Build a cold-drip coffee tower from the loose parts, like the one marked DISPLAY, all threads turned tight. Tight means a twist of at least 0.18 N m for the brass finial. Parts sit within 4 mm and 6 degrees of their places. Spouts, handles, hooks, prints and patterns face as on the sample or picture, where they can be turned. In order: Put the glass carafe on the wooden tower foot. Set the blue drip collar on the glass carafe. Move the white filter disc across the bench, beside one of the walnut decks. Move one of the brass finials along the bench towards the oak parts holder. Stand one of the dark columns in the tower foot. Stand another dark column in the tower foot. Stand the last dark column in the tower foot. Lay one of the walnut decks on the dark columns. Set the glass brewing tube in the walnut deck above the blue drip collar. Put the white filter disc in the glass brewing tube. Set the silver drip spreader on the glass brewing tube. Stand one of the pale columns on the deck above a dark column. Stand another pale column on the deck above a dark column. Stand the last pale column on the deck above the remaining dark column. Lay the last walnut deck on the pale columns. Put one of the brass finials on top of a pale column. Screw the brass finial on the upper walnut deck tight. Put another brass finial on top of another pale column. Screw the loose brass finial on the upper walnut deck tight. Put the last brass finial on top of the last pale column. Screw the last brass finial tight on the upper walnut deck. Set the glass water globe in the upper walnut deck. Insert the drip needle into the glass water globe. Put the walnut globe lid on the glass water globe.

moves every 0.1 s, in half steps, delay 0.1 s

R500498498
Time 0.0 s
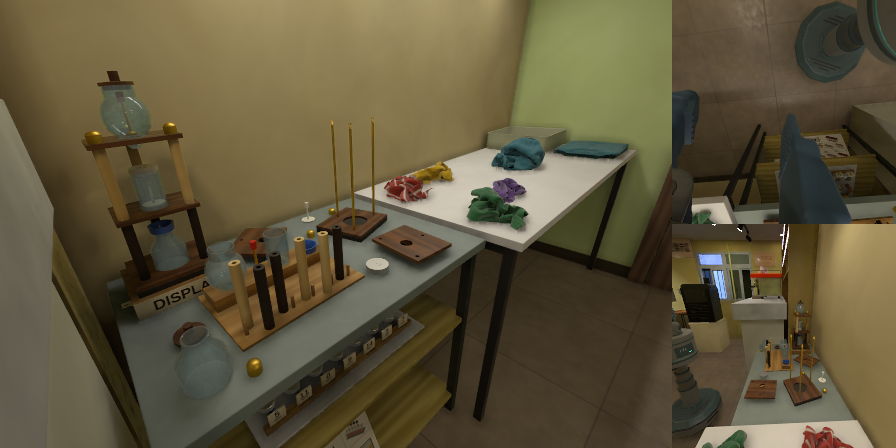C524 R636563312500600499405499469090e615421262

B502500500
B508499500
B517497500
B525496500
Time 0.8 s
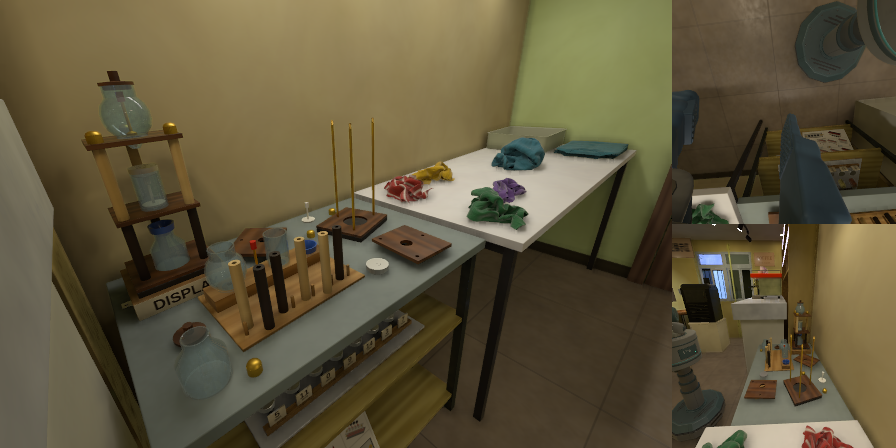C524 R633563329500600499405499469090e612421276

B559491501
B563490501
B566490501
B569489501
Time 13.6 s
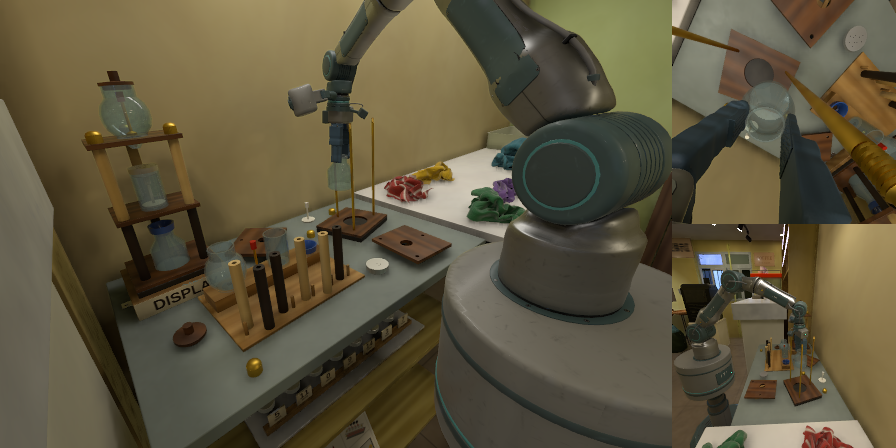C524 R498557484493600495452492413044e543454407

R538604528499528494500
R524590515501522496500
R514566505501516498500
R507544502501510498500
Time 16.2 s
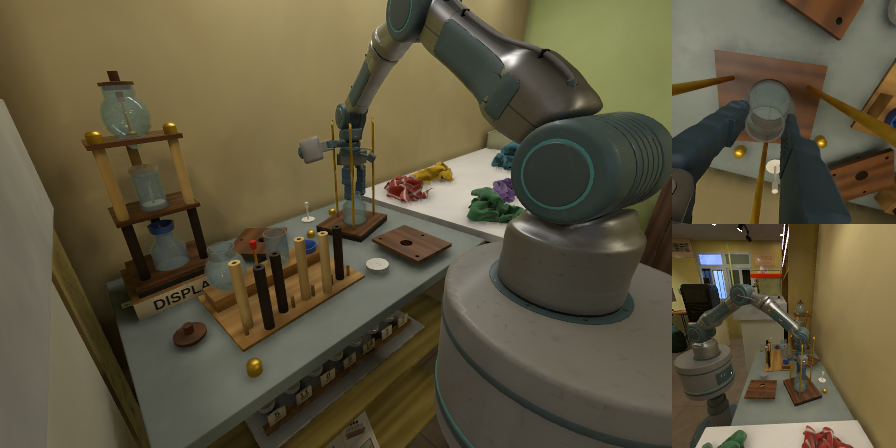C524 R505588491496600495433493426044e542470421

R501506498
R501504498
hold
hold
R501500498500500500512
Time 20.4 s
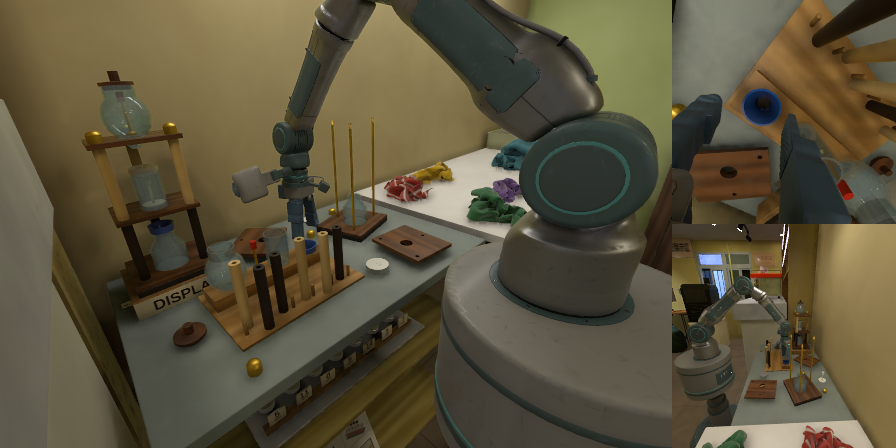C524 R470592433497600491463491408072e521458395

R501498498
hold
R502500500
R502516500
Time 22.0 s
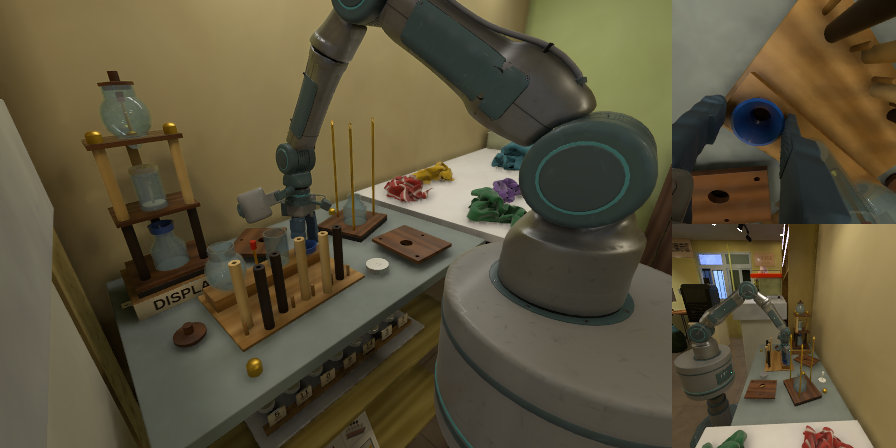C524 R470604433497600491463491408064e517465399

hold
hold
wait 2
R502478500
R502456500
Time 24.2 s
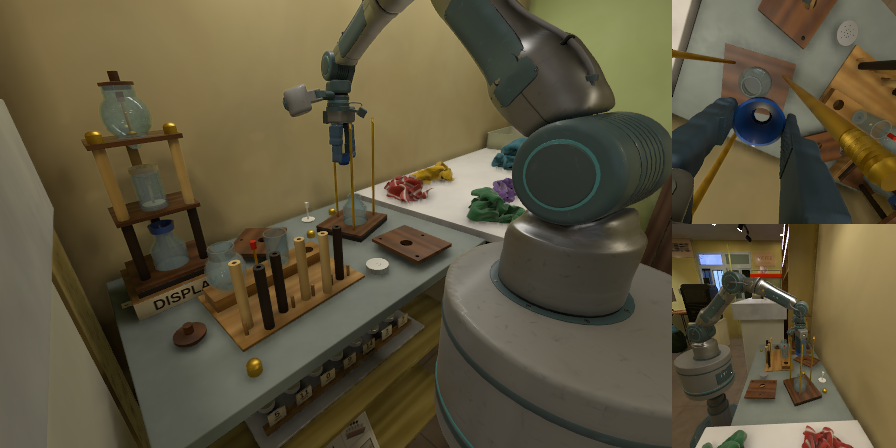C524 R499556484495600493442491419057e543456409

R525590519500516500500
R513570509500510500500
R507544502502506500500
R504524501501504498500
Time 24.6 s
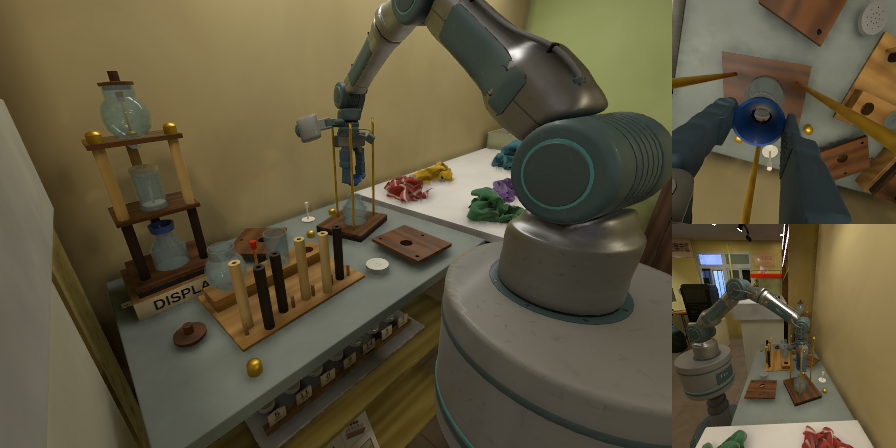C524 R504574489494600492434490426057e543464417

R502506500
R500500498500500500500
hold
hold
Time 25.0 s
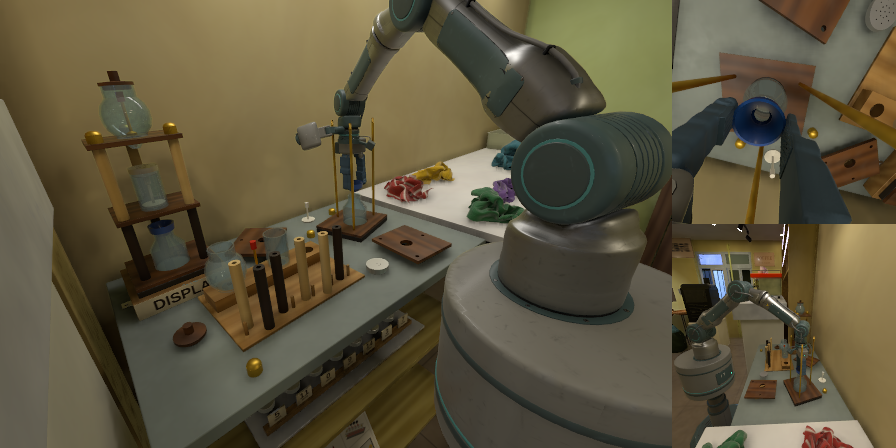C524 R504578490495600493432491427057e543466418

hold
R501498498
R501502498
R501506498
R500506498
R500506498500500502500
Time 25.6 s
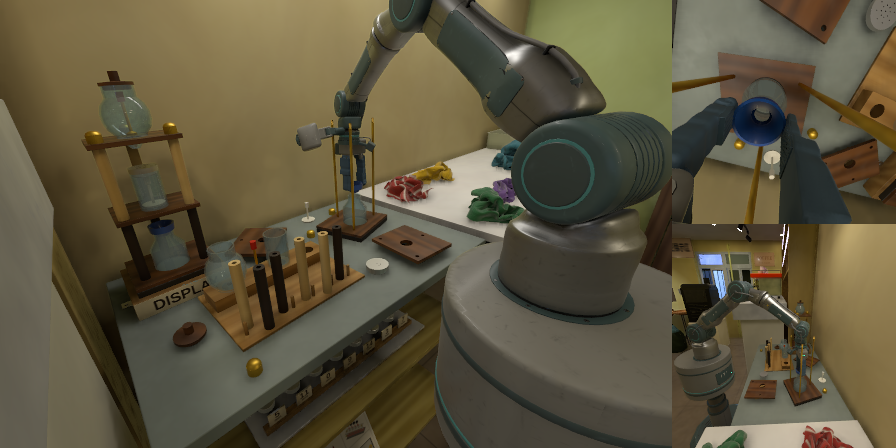C524 R504579489495600493432491427057e542466419

R500506498
R501506498
R502506500
R502506500
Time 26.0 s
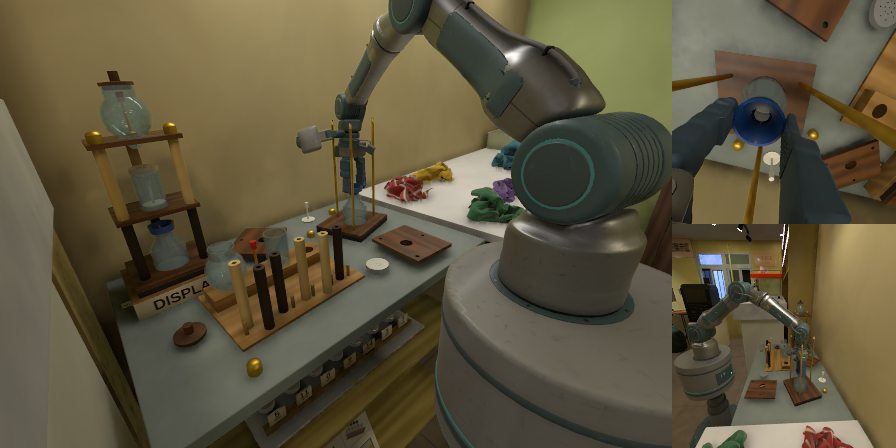C524 R504581489494600493432491427057e542467419

R501506498
R501506498
R501506498
R502508500
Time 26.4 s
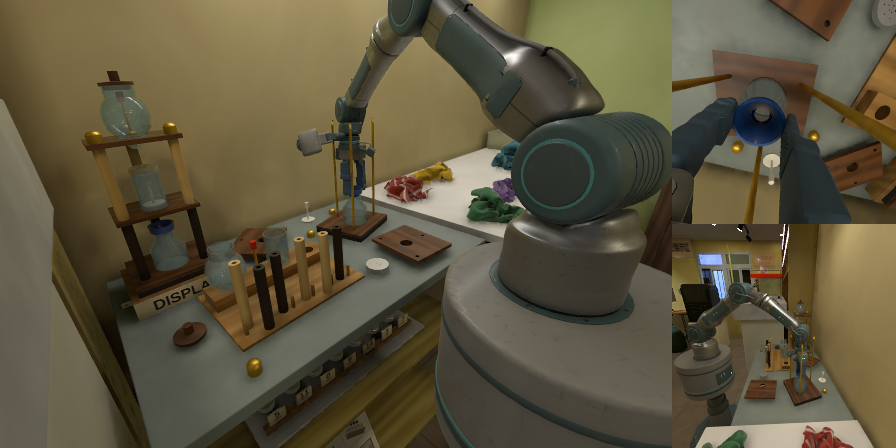C524 R504583489494600493432491427057e542468420

R502508500
R501504498
R501500498
hold
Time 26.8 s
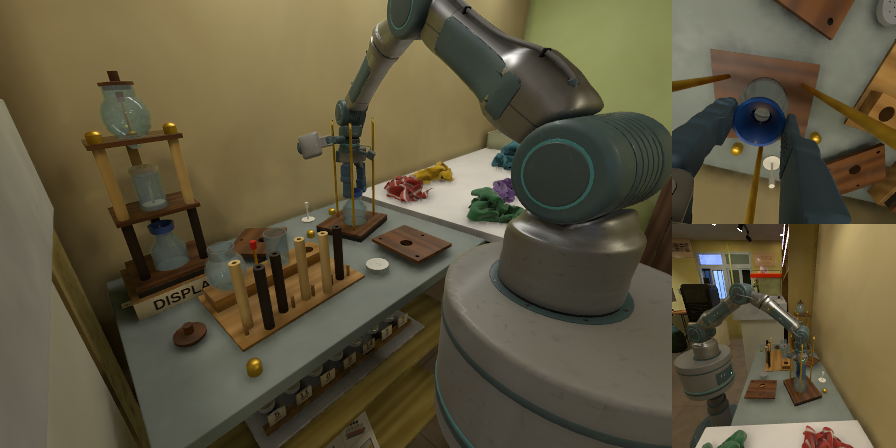C524 R504585489494600493432491427057e542469420

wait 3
R500498498
hold
hold
R501498498
hold
R501498498498500500514
R501498496
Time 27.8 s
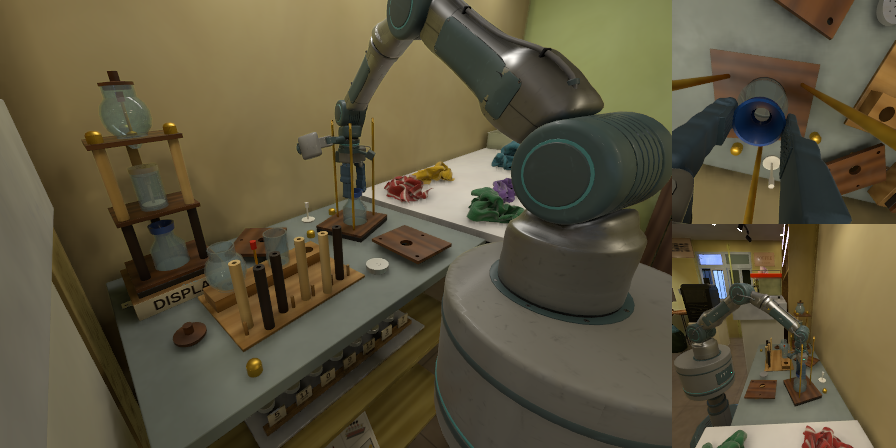C524 R504585489494600493433491427057e542469420

hold
hold
R500498498
hold
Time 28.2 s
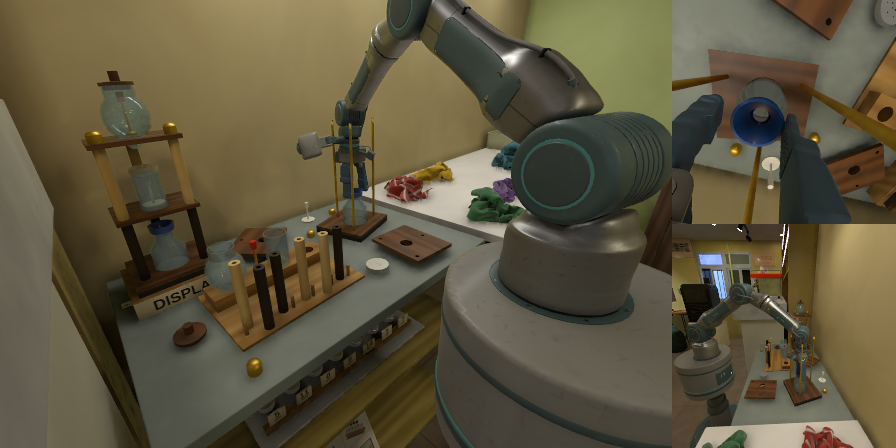C524 R504585489494600492433490427071e542469421

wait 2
R501486498
R501474496
R501452498502498500500
R501432498504492499500
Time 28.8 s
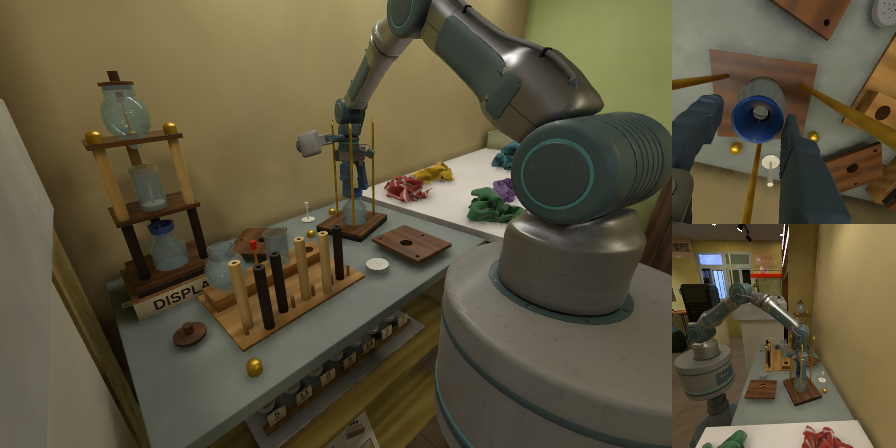C524 R504583489494600492433490427071e542468420

R498410490505478495500
R489398482505464488500
R480398468506452482500
R473410455505448480500
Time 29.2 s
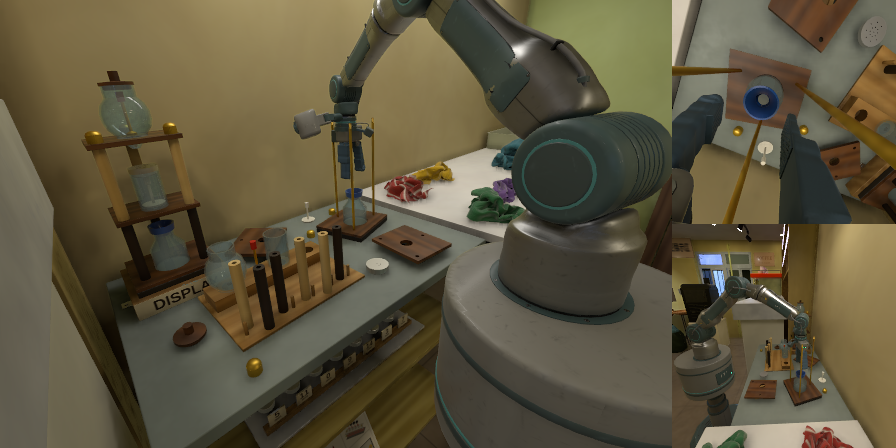C524 R503566487499600495444495417071e542460413

R466440453507448480500
R464472463508448482460
R455506486508444484460
R445528511509438485460
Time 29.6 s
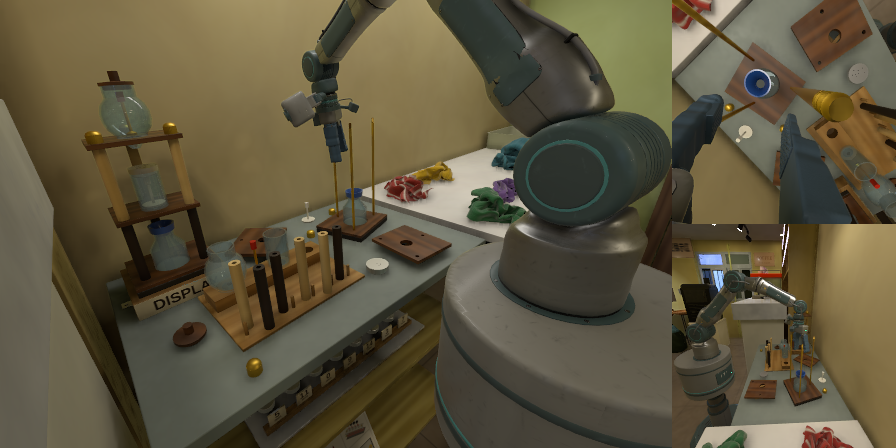C524 R496553479513599503480506402071e537454403

R438554540511430485500
R435572561513424485472
R437580577512422483500
R440580583511424479500
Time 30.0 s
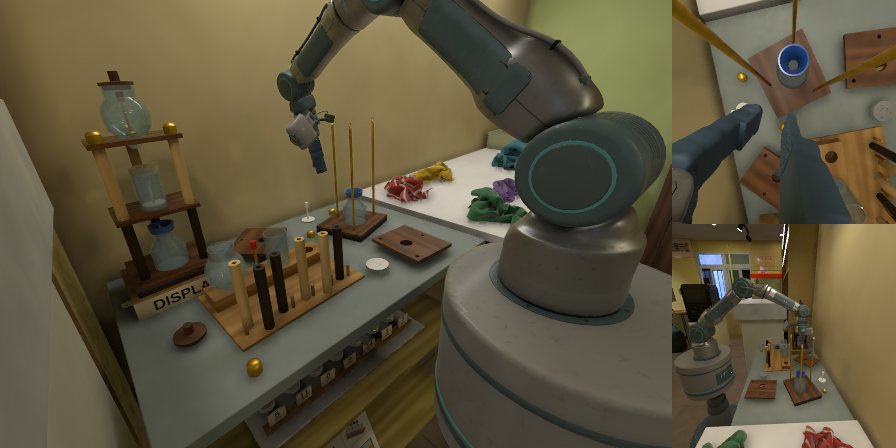C524 R483563486519596519532512406029e526463406

R446578581512426474500
R453574575512430474500
R468564563508440475500
R483552549507454478500
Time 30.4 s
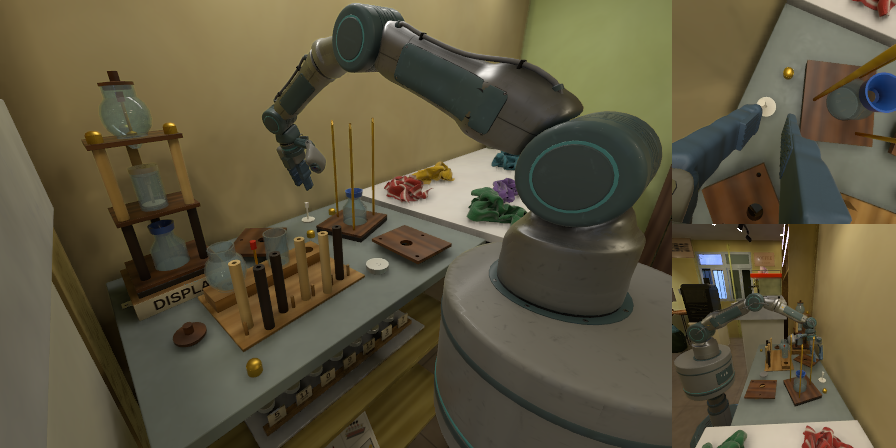C524 R470581503521591536578507438029e515484414

R494534532506470484500
R500518518503482489500
R504506507
hold
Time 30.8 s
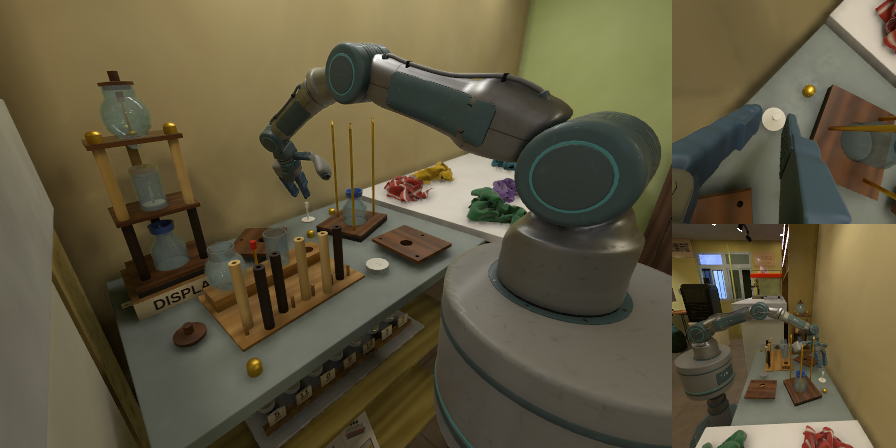C524 R467589511522587544592496460029e512496417

hold
hold
hold
R502496500500498500500
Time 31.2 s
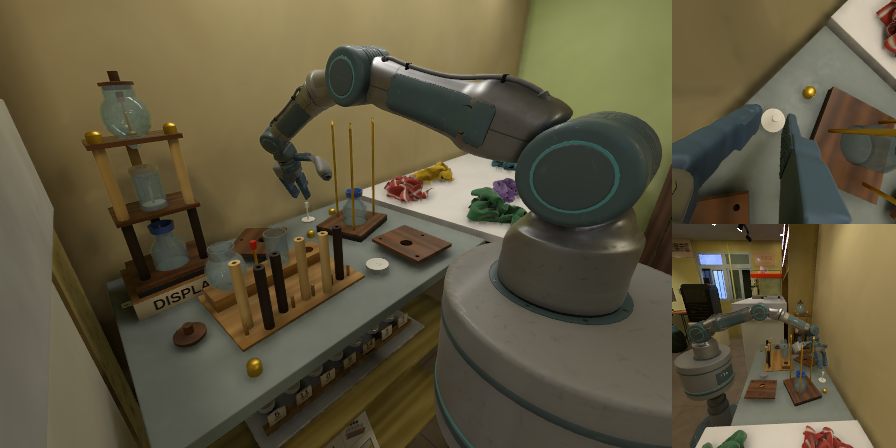C524 R467590512523587544592496461029e512496417

hold
R505504503
R509518510
R513532518
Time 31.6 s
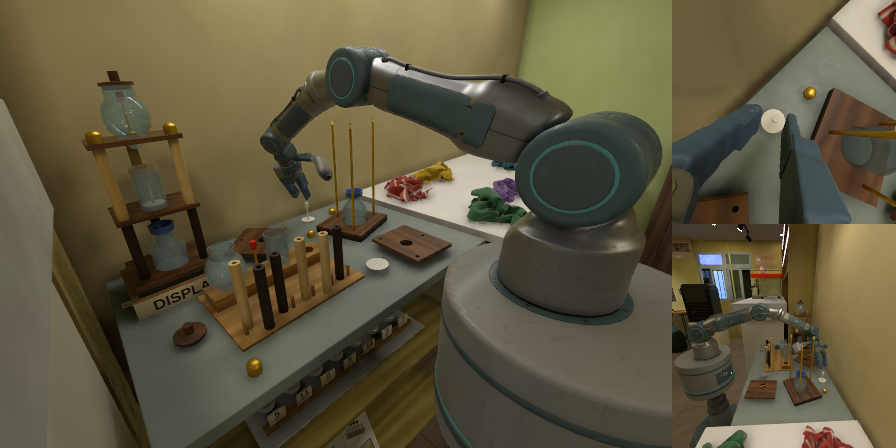C524 R468591512522587544592496461029e512497417

R515538521
R513532519
R509524512
R503512505502500501493
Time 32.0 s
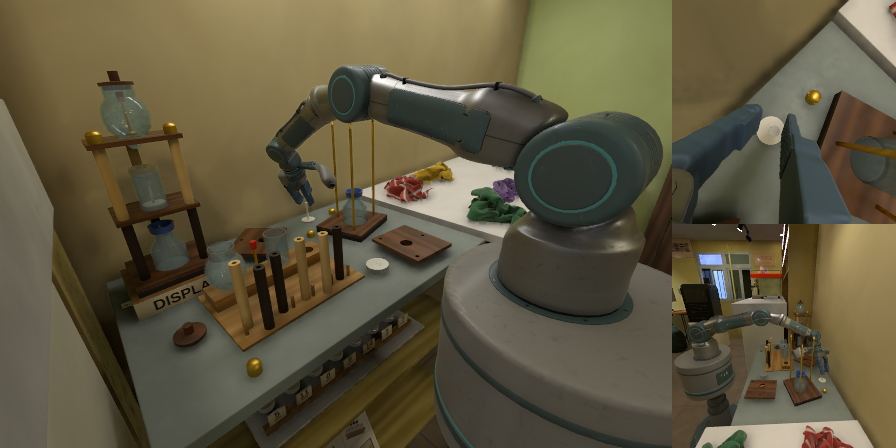C524 R470599517522587544592496461029e512504421

R500502502
R498496500
hold
hold
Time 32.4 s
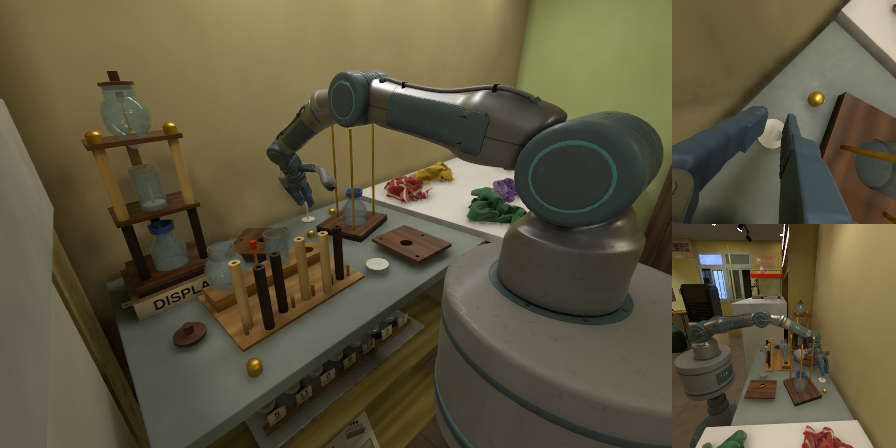C524 R469600518522587545592497461022e512506421

hold
R503496497500500500484
hold
hold
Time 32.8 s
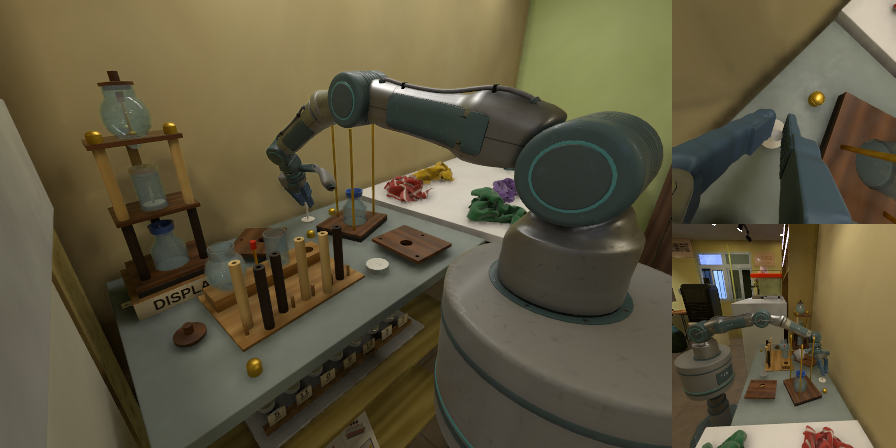C524 R469600518522587545592497461013e512507421

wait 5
R506496499
hold
hold
hold
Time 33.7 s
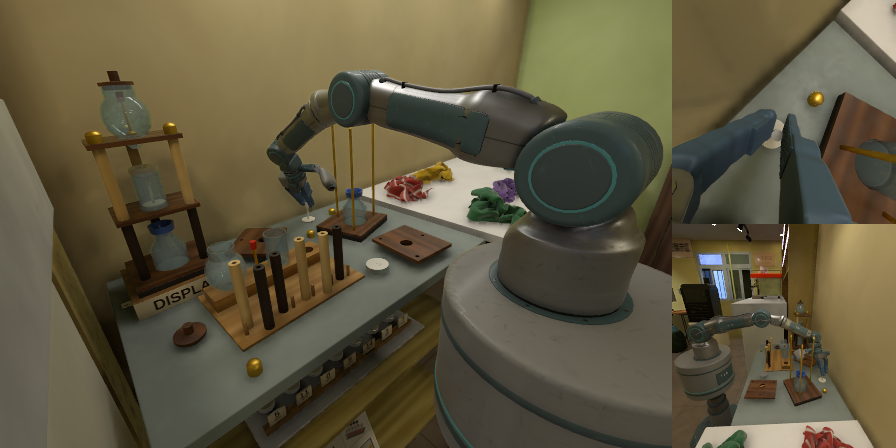C524 R470600518522587545592496461012e512506421

R501476498
R501452498
R503422497
R503404497
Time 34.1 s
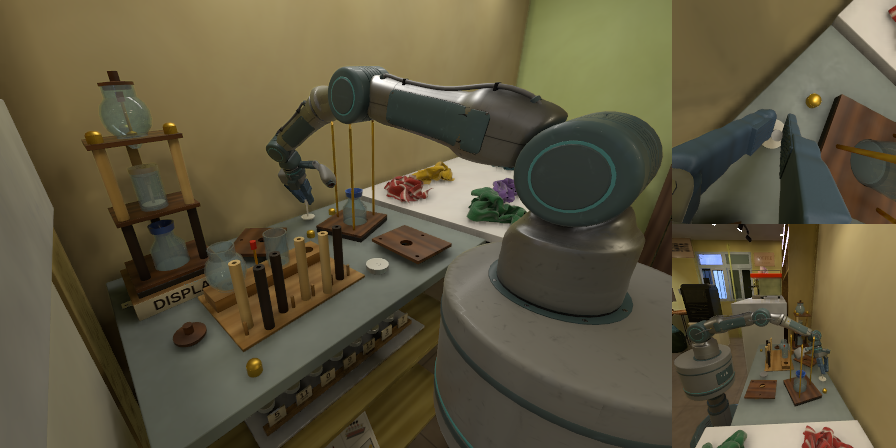C524 R469597518522587545592496461012e513503421

R503386497
R503378497
R503374497
R504378499
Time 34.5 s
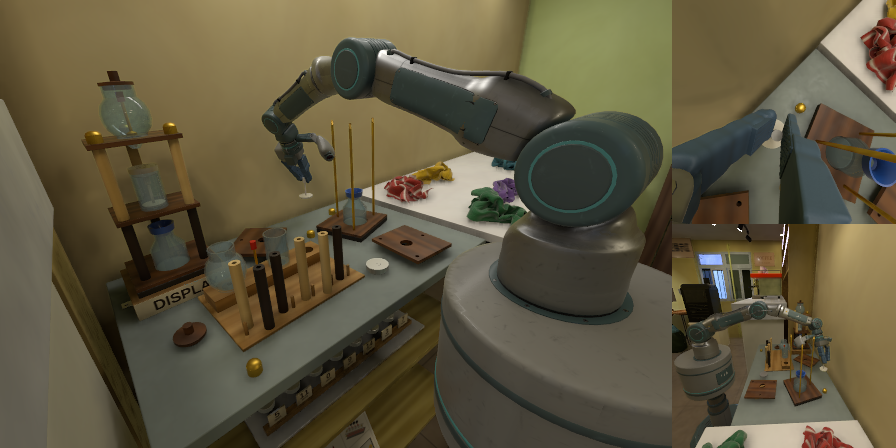C524 R469573517522587545592497461012e515492418

R504388499
R506404499
R510428498500504502500
R520450499500512502500
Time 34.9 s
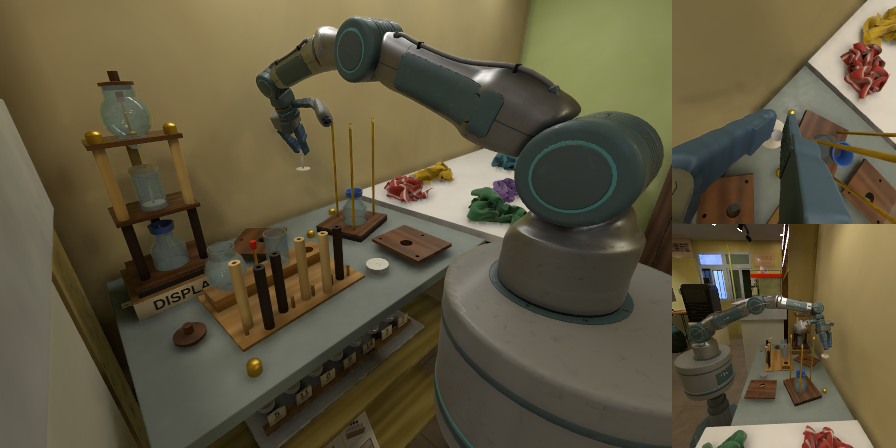C524 R470550518522587544592496461012e517485416

R548466505501522504500
R580476509499532504500
R615482515495540505500
R634490517491546506500
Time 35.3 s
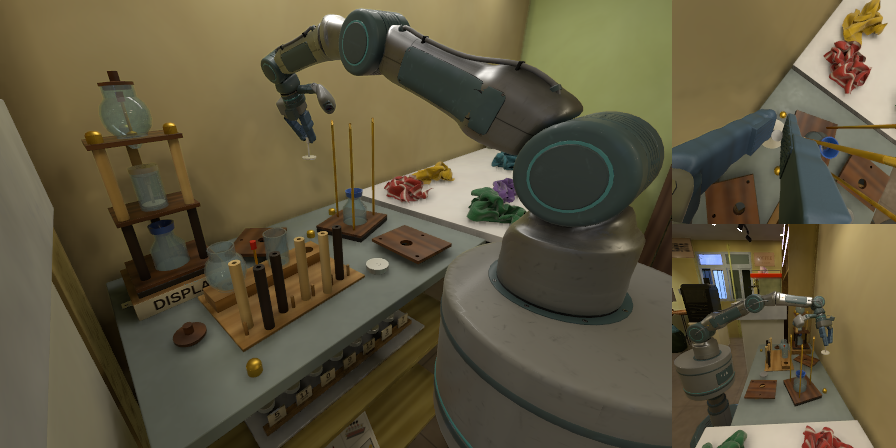C524 R479542519526587541585499448012e520482417

R642498508491550506500
R643504496489556507500
R644510481489562507500
R642518475489568507500
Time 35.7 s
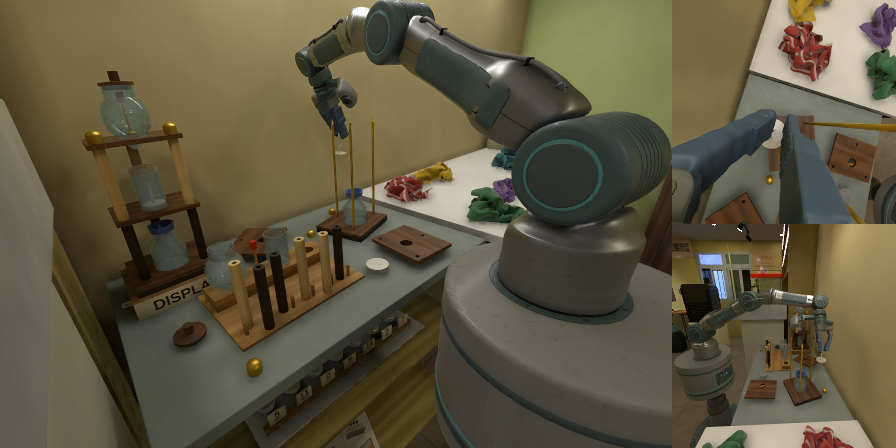C524 R507542521534591524561498420012e532478422

R636530468492572508500
R629542462491576506500
R620556452493578504500
R607570441492576500500
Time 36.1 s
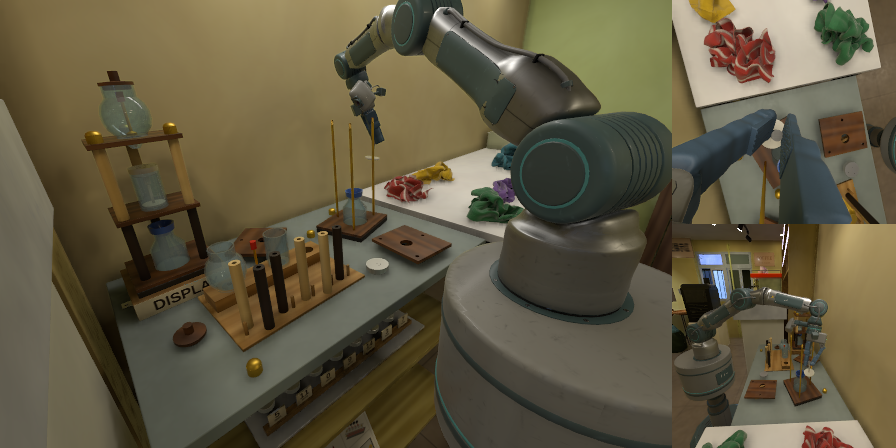C524 R536548515535594499512495401012e546475427

R589578427491572496500
R575582418490568494500
R563588412490564492500
R557590412489564490500
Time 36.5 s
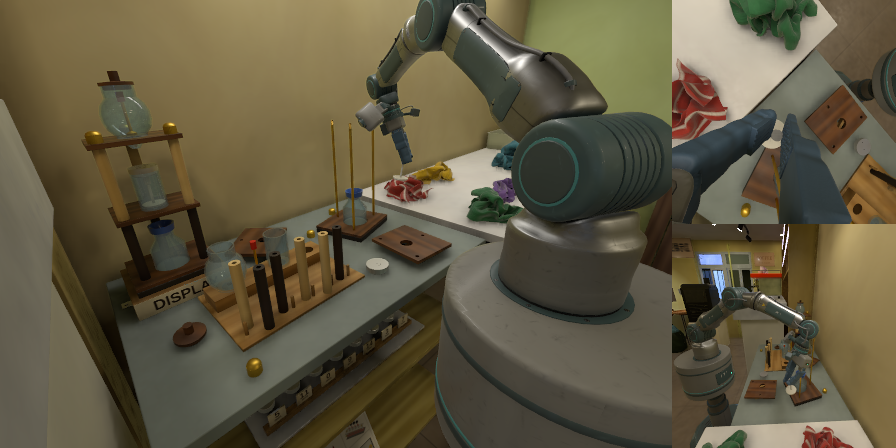C524 R554563503531592478464490407012e557473429

R547592416493560487500
R537590425494554485500
R523578443497546486500
R513562462501536487500
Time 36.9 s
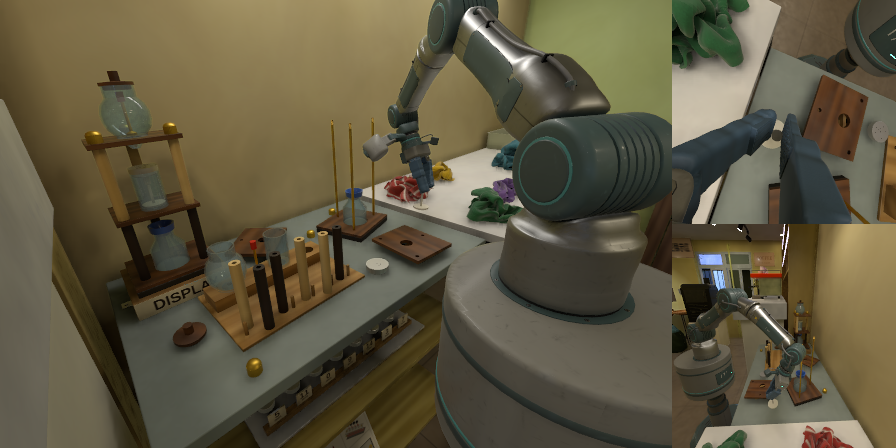C524 R567585483524587458423491437012e563476431

R505540478502522491500
R501522489503512495500
hold
hold
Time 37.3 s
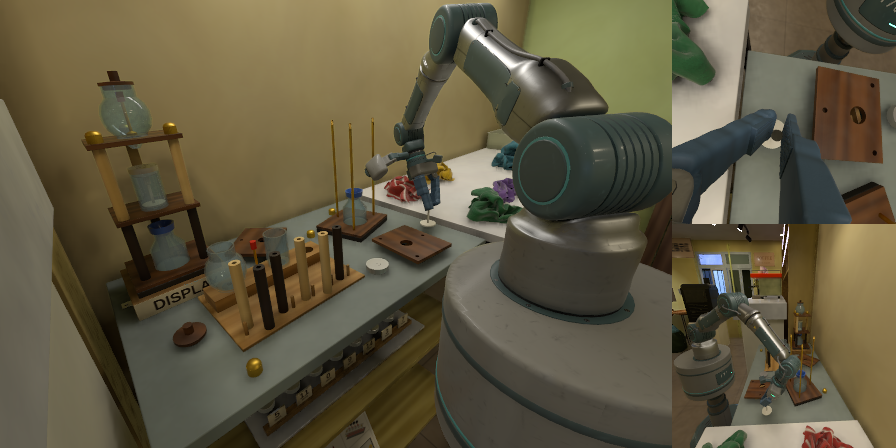C524 R569595478521586454412497453012e565480434

hold
hold
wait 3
R495498497
hold
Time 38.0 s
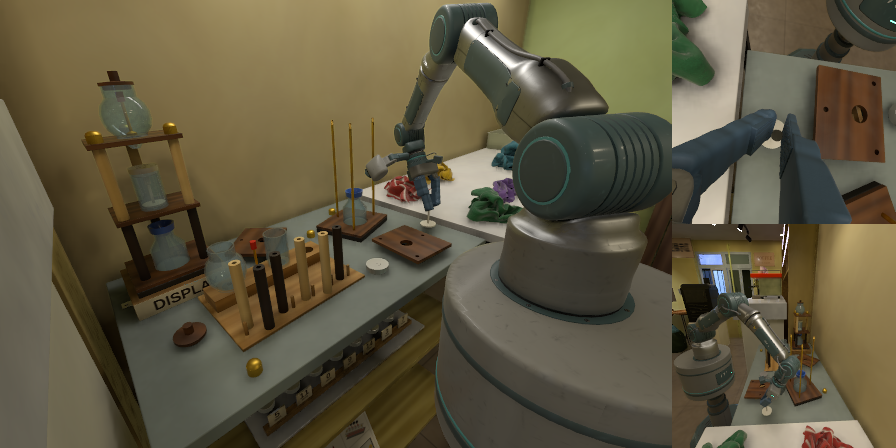C524 R569595478521586454411497454012e565480434

hold
hold
R500500498
R500502498
R500506498
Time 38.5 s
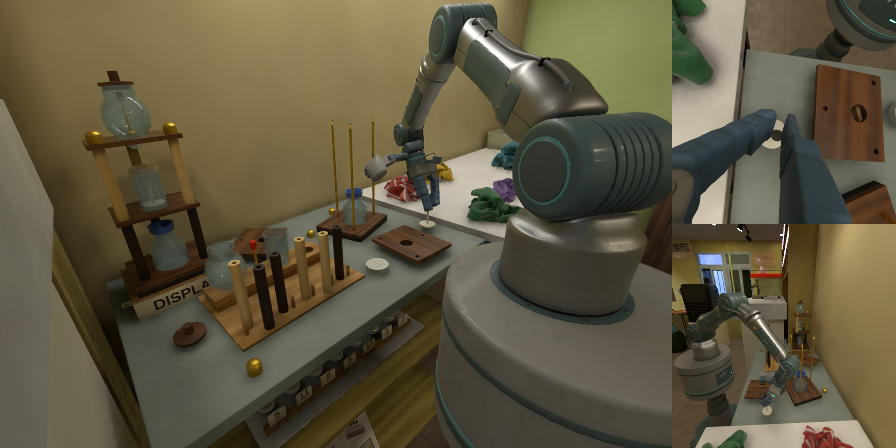C524 R568596478521586454411497454012e565480434

R498506499
R498506499
R498506499500500502500
R500506498
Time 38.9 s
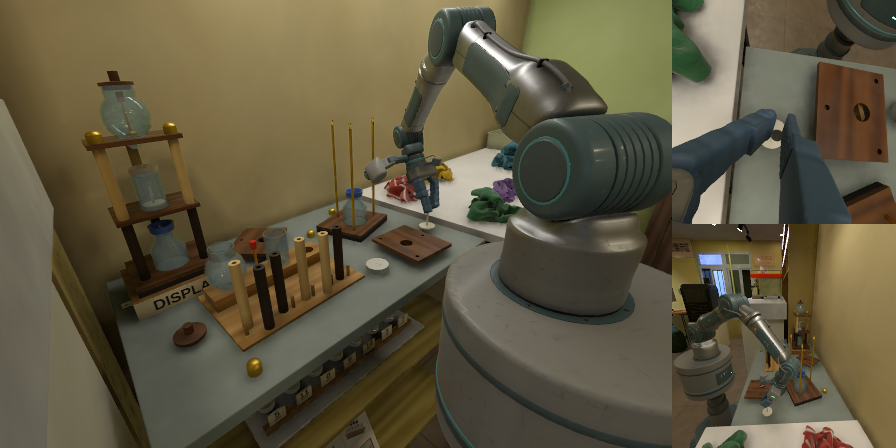C524 R568597478521586454411497454012e564481434

R500506498
R500506498
hold
hold
